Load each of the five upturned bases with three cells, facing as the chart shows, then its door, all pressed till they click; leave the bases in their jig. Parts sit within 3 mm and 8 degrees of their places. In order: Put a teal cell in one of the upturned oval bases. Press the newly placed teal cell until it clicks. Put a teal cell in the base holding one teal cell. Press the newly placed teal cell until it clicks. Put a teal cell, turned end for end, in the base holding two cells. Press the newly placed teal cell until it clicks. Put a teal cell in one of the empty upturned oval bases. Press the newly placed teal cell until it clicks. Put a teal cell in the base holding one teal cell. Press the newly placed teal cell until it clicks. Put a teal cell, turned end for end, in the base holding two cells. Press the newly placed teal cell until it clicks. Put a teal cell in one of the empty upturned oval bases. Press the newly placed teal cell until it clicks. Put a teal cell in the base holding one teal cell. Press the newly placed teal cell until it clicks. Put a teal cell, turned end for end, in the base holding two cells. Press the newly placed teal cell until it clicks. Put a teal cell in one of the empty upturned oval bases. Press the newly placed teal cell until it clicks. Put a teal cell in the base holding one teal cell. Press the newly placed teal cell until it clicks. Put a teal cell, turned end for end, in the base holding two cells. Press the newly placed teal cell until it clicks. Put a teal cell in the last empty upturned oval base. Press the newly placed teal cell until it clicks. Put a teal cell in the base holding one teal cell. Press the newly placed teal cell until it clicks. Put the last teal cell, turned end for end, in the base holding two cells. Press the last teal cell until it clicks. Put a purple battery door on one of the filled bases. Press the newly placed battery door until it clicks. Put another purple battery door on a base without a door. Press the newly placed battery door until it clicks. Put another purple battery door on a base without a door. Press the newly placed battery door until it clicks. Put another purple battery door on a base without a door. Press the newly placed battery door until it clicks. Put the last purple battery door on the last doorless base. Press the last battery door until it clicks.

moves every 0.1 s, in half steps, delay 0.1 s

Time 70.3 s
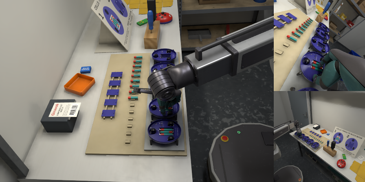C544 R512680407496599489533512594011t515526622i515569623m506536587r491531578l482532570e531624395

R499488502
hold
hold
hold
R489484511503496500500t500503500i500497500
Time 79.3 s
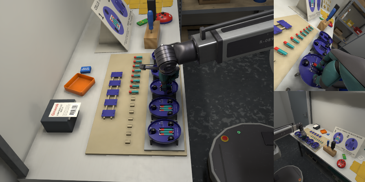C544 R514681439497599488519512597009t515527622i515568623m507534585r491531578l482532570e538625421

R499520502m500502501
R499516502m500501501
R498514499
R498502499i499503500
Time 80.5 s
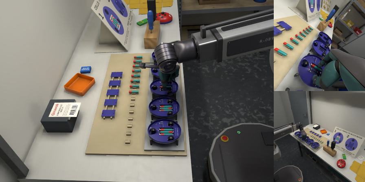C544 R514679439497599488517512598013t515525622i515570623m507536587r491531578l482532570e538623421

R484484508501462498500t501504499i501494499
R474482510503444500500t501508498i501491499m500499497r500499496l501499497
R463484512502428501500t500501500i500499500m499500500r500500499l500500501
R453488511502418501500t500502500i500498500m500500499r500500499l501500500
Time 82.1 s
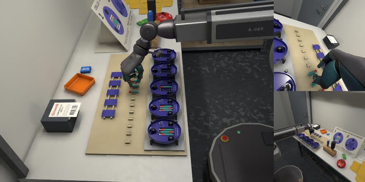C544 R480677443502600503423504436008t515528622i515565622m506537587r492531578l482532570e522623459

R480518510494410501500i500502500
R485520509494418501500i500502500
R491518508496430499500i500501500
R498516509496444499500
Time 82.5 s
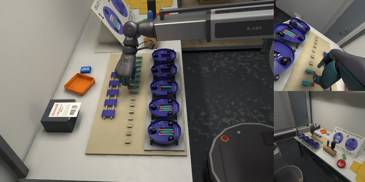C544 R477681445500600501474501403009t515528622i515567622m506537587r492531578l482532570e505628467

R501514508497460498500
R501508506498480499500
hold
hold
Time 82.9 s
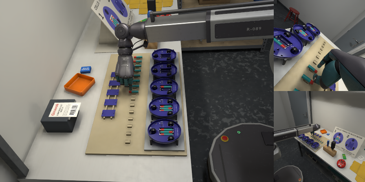C544 R477683446499600500492500400009t515528622i515566622m506537587r492531578l482532570e500630469

R500500500501500498500
hold
hold
hold
R502506494t500502500i499501500
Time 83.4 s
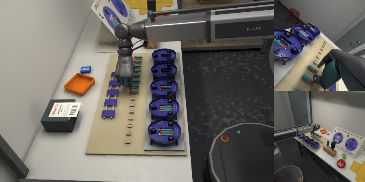C544 R477683446500600500492500400009t515528622i515566622m506537587r492531578l482532570e500629469

R504514488i500499500
R503520490
R499524494t500502500
R498522499t500503500i500499500
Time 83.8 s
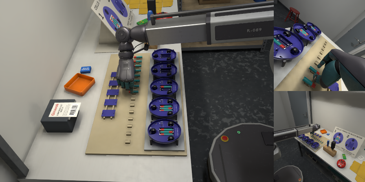C544 R478687444500600500492500400006t515530622i515566623m506537587r492531578l482532570e500633467

R499516502
R499508502i500499500
R500504500i500498500
Rt500502500
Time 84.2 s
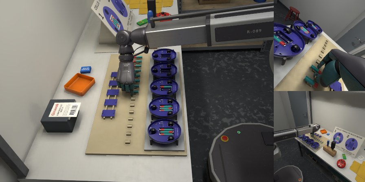C544 R478690444500600500492500400003t515532622i515564623m506537587r492531578l482532570e500635467

Rt500504500i500497499
Rt500504500i501496499
Rt500504500i500499500
Rt500499500i499504501
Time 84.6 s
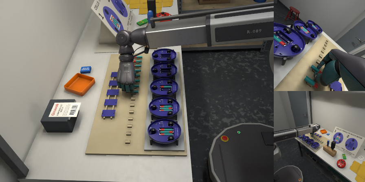C544 R478690444500600500492500400000t515535622i516561622m506537587r492531578l482532570e500635467

Ri499503501
Ri500499500
Ri501496500
Ri501495499
Ri501495499
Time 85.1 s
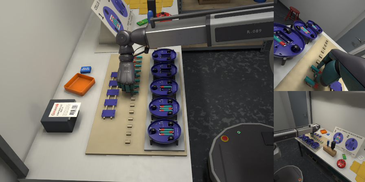C544 R478690444500600500492500400000t515534622i516561622m506537587r492531578l482532570e500635467

hold
Rt501504499i500499500r500500499
Rt501507498i500496499m500498496r500499496l501499497
hold
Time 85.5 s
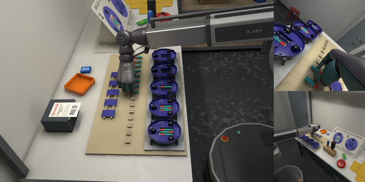C544 R478690443500600500492500400000t515535622i516559622m506537587r492531578l482532570e500635467

Rt500506498i501494498m500498496r500499496l502499496
Rm500498496r500499496l501499496
Rm500498496r500499496
R499500502i501495499m501499496r500499496l501500497
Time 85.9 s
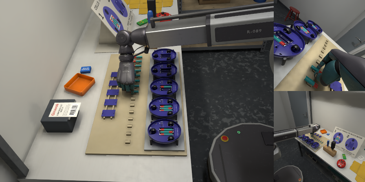C544 R478689444500600500492500400000t515536622i516558621m506534581r492530573l483531565e500635467

Rm501499496r500499496l501500497
R499498502
R500492500m500500497r500500496
R502482501
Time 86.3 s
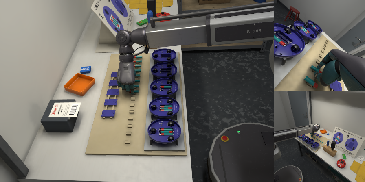C544 R478689444500600500492500400000t515537621i517558621m507532577r492529569l483531561e500634467

R510464500
R524450498
R552446495
R579452490498500499500
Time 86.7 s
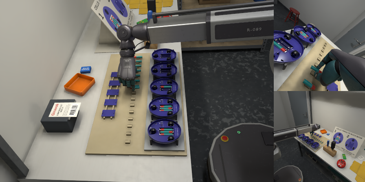C544 R482680443500600500492500400000t515537621i517558621m507533575r492529568l483531560e507626466

R593464489
R595478488
R593490489
R581502490
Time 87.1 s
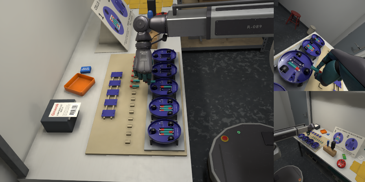C544 R502673440500600500492500400000t515537621i517558621m507533575r492529568l483531560e528621463

R558514494
R535520497
R514514498
R503504500
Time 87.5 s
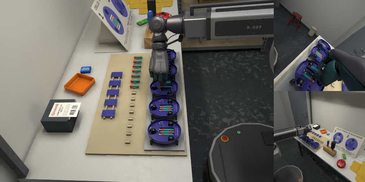C544 R514676439500600500492500400000t515537621i517558621m507533575r492529568l483531560e536623462

hold
hold
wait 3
R497508500492504501500
R494518501483510502500
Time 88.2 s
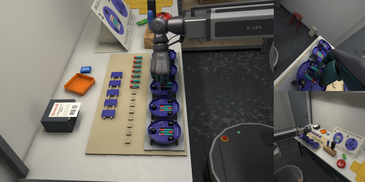C544 R514676439500600499492499400000t515537621i517558621m507533575r492529568l483531560e537624462

R496524502480512502500
R498524503483510502500
R499520502492506501500t502505499m500500499r500500497
R499514502
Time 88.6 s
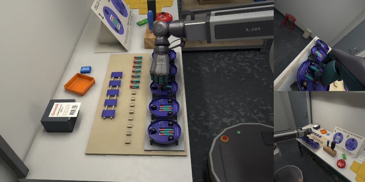C544 R513681438498599486484486402000t515537621i517558621m507533575r492529568l483531560e539631466

R499508502
Rt500504499i500496499r500500499l501500500
R498500499503500500500t500501500i500499500l500500501
R498498499506500499500t500499500i500501500r500500501l500500501
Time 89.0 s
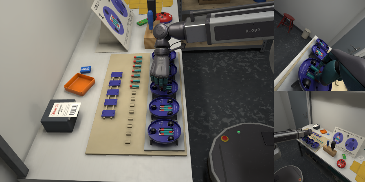C544 R513683438498599487484486402000t515536622i516558621m507533574r492529567l483530560e539632466

R498496499511500499500l500500501
R498496499515500497500t500499499i500501500
R498496499515500497500r500500499
R497494500514498498500t500497500i500503501
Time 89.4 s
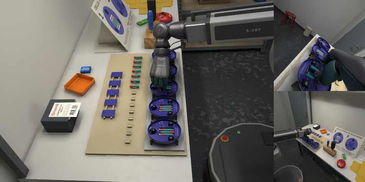C544 R513682438500600497484497401000t515535621i516560622m507533574r493529568l483530561e538629462

R499490507514488498500t500493500i499507501m500501504r499500502l500500502
R502486514516476500500m500502508r499500503l500500504
R502488520516474500500t500495500i499505500m499502508l500502508
R501494521514476498500m499502507r500501503
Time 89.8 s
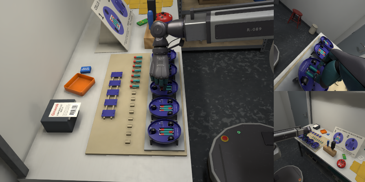C544 R513680440500600507496507400006t515529621i516566623m507534580r492529571l482530563e535624460

R500500513508486499500m499502505r500501503
R499504504r500501503l500501503
R499512502r499501503
R499516502m500500501r499501503l500501502
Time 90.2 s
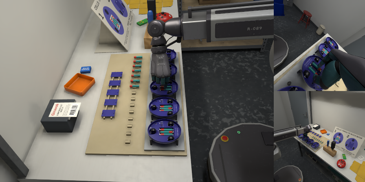C544 R514680443499599512504512401010t515527622i515568623m506536586r492531576l482532569e534624460

R500518500
R499520502
R499518502l501500501
R498512503i500502500
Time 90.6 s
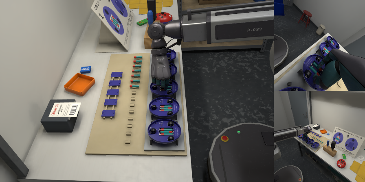C544 R514682443499599511504511401009t515527622i515566623m506536587r491531578l481533570e533626460

R498500503
R498488503t500499500i500504500
R499480502t500498500i500505500
R500480500i500502500
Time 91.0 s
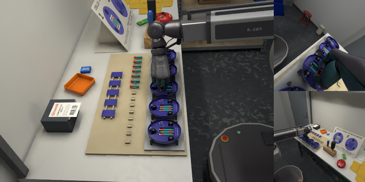C544 R514681443499599512504512401011t515527622i515569623m506536587r491531579l482532570e534624460

R500488500
R499496502i500499500
hold
hold
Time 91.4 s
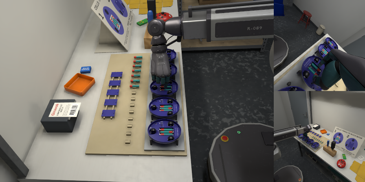C544 R514679443499599512504512401013t515525622i515570623m506536587r491531579l482532570e534623459

R485486506498502499500t500501500i500499500
R469472511496504499500i500498500
R441478520493506499500t501506499i501494499m500499498r500499497l501500498
R415490530493506499500t500502501i500498500m501500500r500500499l500500501
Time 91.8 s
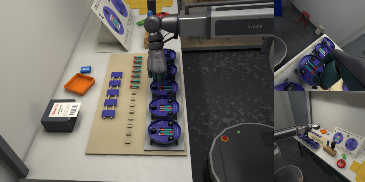C544 R507674445500600509501509400009t515527621i516567623m506536586r491531578l482532570e527620463

R400504534493508499500t500502500i500497500l501500500
R399516535492508501500t500504499i500495499m500499497r500499496l501499498
R407526531493508502500t500501500i500501500m500500501r501500500l500500501
R421530527493506502500t500498500r500500501
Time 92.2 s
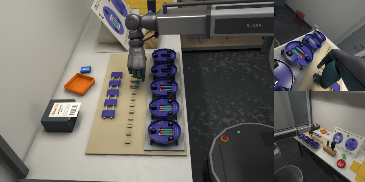C544 R486677452501600503496503400003t515531621i516563622m506535585r491531576l482531568e507624472

R444532520494506501500i499504501m500501502l500501502
R467532513496504502500
R486520505
hold
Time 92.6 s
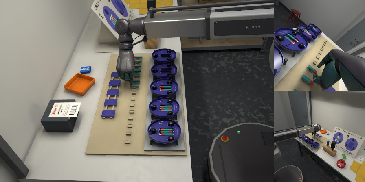C544 R477683455500600500493500400009t515528621i515567623m507536587r491531578l481532570e499630477

hold
Rt500500501
R499500502
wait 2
R508506496500502500500t500502500i500498500
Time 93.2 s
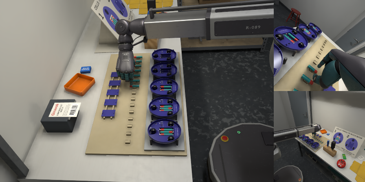C544 R477683455500600500493500400009t515528622i515567623m507536587r491531578l481532570e500630477

R516512490t500506498i501494499m500500499r500500498l501500500
R513518490t500502500i500499500m499500500r500500499
R505522494t500501500i500499500
R501522498t500501501m500500501l500500501
